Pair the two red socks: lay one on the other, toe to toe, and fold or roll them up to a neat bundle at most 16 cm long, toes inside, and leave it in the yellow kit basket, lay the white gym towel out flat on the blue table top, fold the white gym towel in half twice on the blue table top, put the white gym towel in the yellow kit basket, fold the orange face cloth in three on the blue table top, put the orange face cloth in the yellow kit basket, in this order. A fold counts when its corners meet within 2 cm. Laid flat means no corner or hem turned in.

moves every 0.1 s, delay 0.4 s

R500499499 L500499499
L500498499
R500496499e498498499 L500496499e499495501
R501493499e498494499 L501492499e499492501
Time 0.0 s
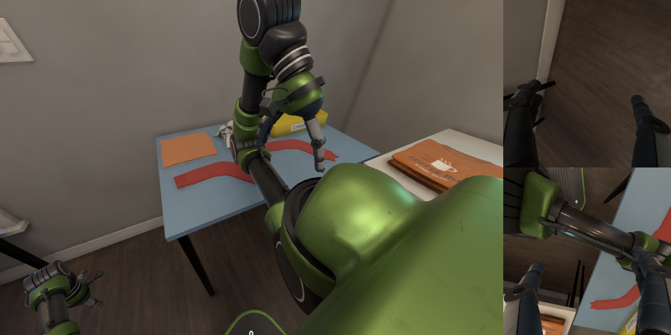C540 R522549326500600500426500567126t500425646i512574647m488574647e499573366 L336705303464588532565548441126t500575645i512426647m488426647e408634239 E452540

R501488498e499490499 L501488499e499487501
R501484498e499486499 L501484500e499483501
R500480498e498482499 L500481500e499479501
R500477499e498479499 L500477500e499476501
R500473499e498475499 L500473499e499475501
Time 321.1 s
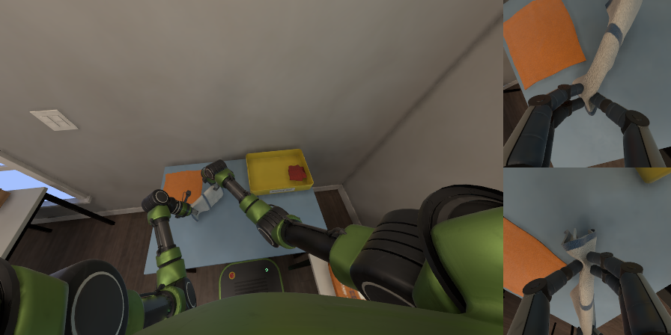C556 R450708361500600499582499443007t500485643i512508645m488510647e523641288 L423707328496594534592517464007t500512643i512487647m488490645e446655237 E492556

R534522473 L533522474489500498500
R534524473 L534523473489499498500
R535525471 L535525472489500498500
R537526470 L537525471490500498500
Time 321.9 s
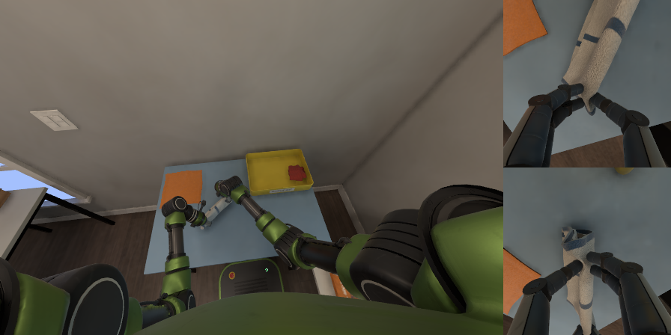C556 R468720347500600500582501443007t500485643i512508645m488510647e537651273 L441720314498599514592507463007t500512643i512487647m488490645e448655230 E492556

R525522479 L526522479
R522522482t500508497 L522521482
R520521484 L520521483
R518519484 L518519485
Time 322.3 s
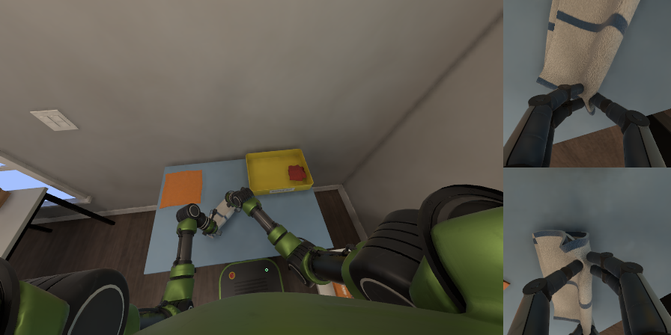C556 R481730336499600500582501443007t500485643i512508645m488510647e549654260 L454730303499600502592502462006t500512643i512487647m488490645e447654225 E492556

R513513489 L512513489
hold
Rm500490496 Lt500491497
hold
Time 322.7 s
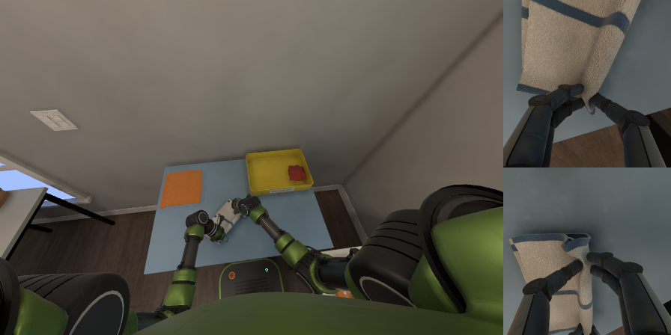C556 R487737330499600500582501443006t500485643i512508645m488510647e552655256 L461737297499600500592501462006t500513643i512487647m488490645e446654222 E492556

hold
R501500500494500503500 L501500499
R502499501488500508500
R502499502484501511500
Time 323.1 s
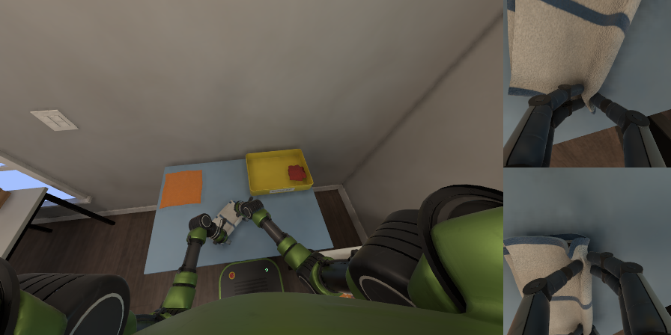C556 R490739329499600500582501443006t500485643i512508645m488510647e554655254 L463739296499600501592501462006t500513644i512487647m488490645e445653221 E492556

R502499502482500512500
R502499502482500512500
R502499502484500512500
R501499501489500508500
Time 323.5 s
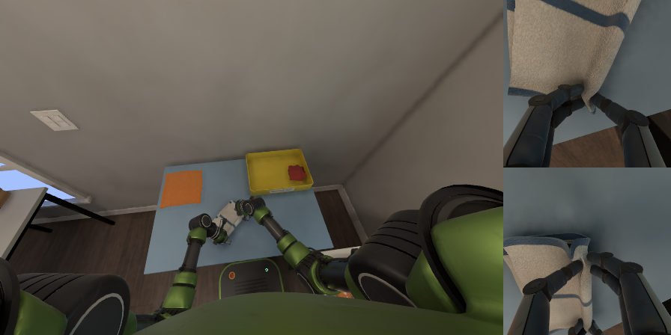C556 R490739329494600492582500443006t500486643i512508645m488510647e553655255 L463739296500600501592501462006t500512644i512487647m488490645e445653221 E492556

R501499500494500504500
hold
R500499499
hold
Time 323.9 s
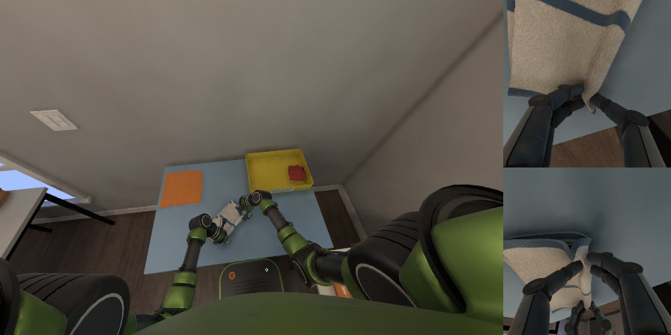C556 R490739329480594473582501443006t500485643i512508645m488510647e551654261 L463739296500600500592501462006t500513644i512487647m488490645e445653221 E492556

hold
R503499497t500506498i500496498m500492496 L502499497t500493497i500507497m500505498
R505498495t500497501i500507501m500503499 L505499495t500503500i500497499m500495500
R508498494t500487502i500518502m500515500 L507498493t500514501i500487500m500484501
R508498494t500484502i500521502m500519500 L508498493t500518501i500483500m500481501
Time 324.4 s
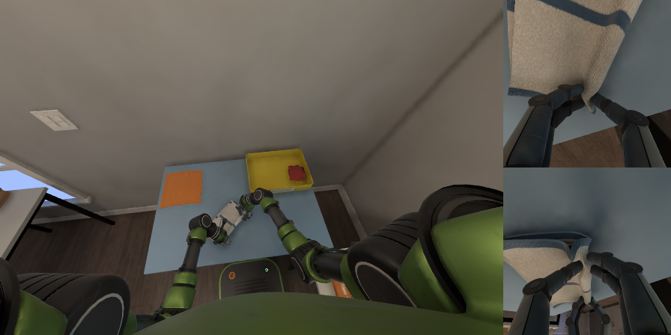C556 R490739329479593470582500443006t500485643i512508645m488510647e550654263 L463739296500600501592501462006t500512644i512487647m488490645e445653221 E492556

R508498493t500485501i500518500m500518499 L507498494t500517501i500483500m500482501
R507498493t500489501i500509500m500510500 L507498494t500509501i500489500m500491501
R507498493t500493500m500503500 L507498494t500503500i500496500
R507498494t500499500 L507498494i500500501
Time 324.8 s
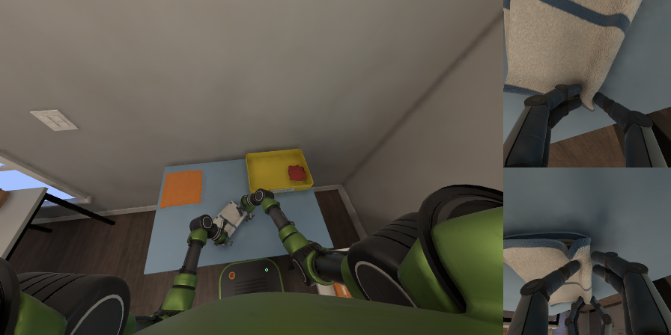C556 R492739327479593470582500443028t500476645i512521647m488521647e551654261 L465739294499600500593501462028t500523645i512478646m488479646e445653219 E492556

R507498493t500502500 L508498493t500499500i500501500
R507498493t500504500 L507498493
R505498495 L505498495i500501500
R503499498
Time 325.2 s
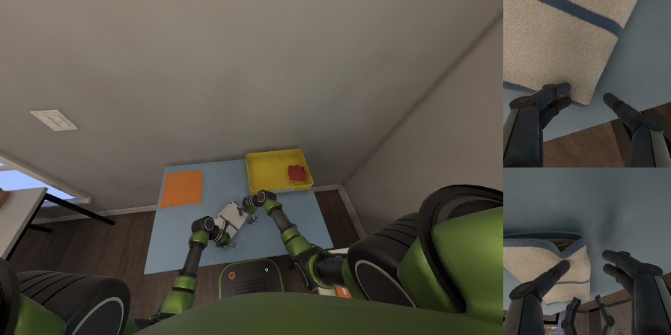C556 R494738326479593470582500443048t500465646i512530647m488531647e552655259 L467738292499600500593501462046t500532645i512469646m488470647e444653218 E492556

hold
hold
hold
hold
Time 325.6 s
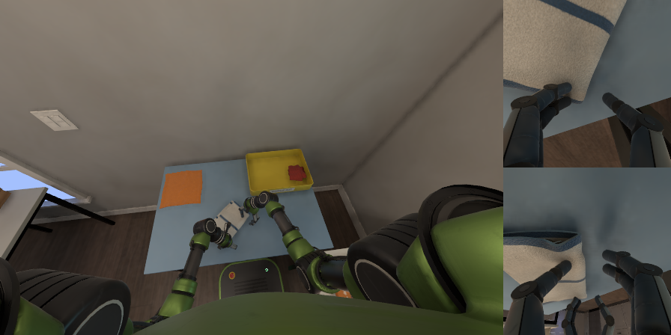C556 R496738324479593470582500443044t500469646i512530647m488530647e553655257 L469738291499600500593501462044t500531645i512470646m488470647e443652217 E492556

hold
R500489499 L501490499
R500479499 L501480499
R500472499 L500473499
R501473498 L500473498
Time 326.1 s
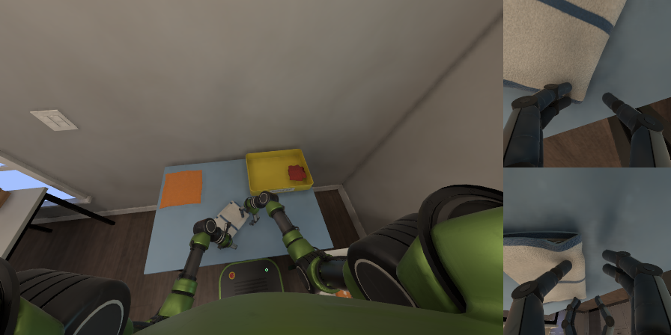C556 R496738324479593469582500443044t500469646i512530647m488530647e553655256 L469738291500600500593500462044t500531645i512470647m488470647e443652217 E492556

R501481498 L500481498
hold
hold
R500499500 L500499500
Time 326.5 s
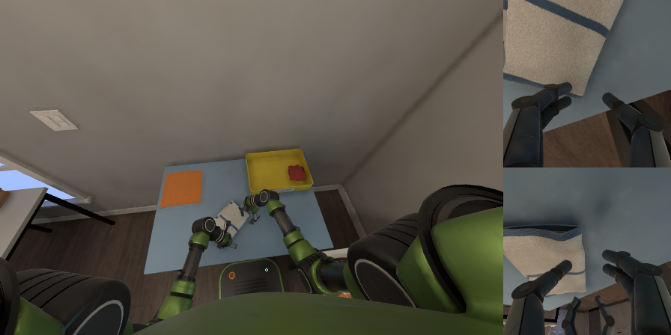C556 R496731324479593470582500443044t500469646i512530647m488530647e554655255 L469731291500600501593501462044t500531645i512470647m488470647e443652215 E492556

hold
hold
R496502505511503501500
R491504511522506501500
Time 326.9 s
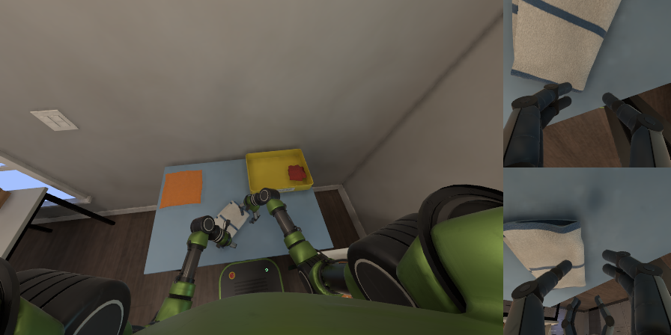C556 R496728324479593470582500443044t500469646i512530647m488530647e555655253 L469728291500600500593500462044t500531645i512470647m488470647e442652214 E492556

R488506516532509502500
R486506518536510502500
R489509515530509502500
R491511512521506501500
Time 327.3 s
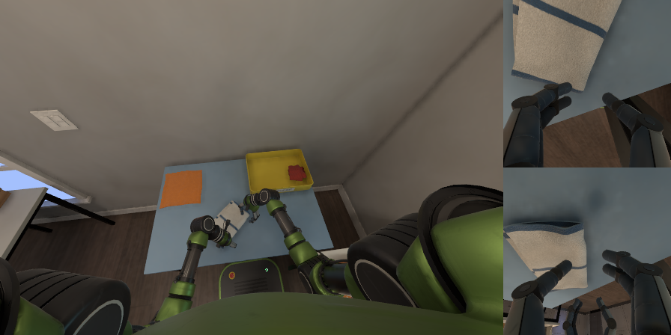C556 R496728325478594475581504442044t500469646i512530647m488530647e555655253 L469728291500600500593500462044t500531645i512470647m488470647e442652214 E492556

R494515508
R495517506
R497513503
hold
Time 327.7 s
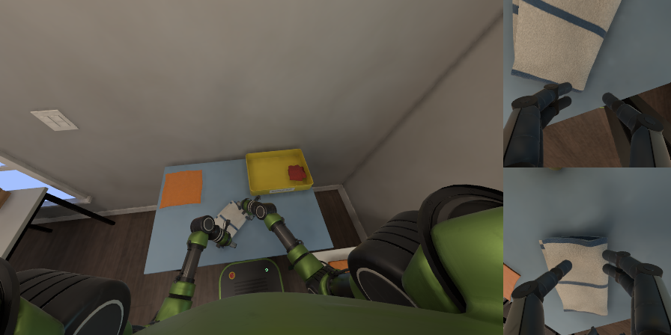C556 R491731332476596513575527439044t500469646i512530647m488530647e560654245 L469728291500600500593501462044t500531645i512470647m488470647e442652214 E492556

hold
hold
hold
R496500502
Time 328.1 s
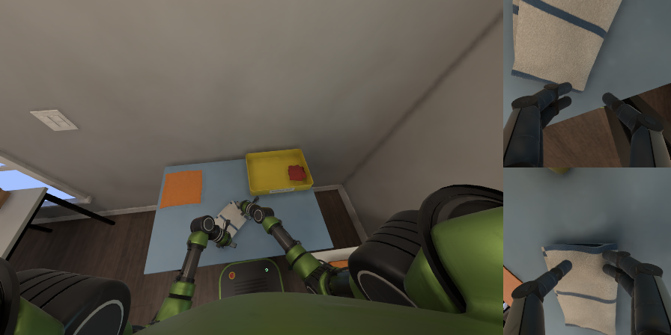C556 R490736334476595519574531440044t500469646i512530647m488530647e559655246 L469728291500600500593500462044t500531645i512470647m488470647e442652214 E492556

R492500505
R489500508501501500500
R489499508
R493500505
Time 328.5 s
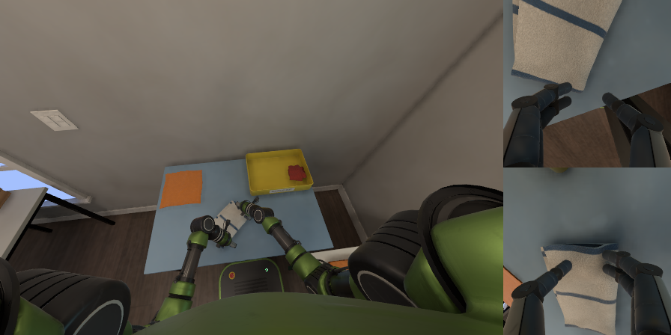C556 R490736334476595519574531440044t500469646i512530647m488530647e559655246 L469728291500600500593501462044t500531645i512470647m488470647e442652214 E492556

hold
hold
hold
R504499496
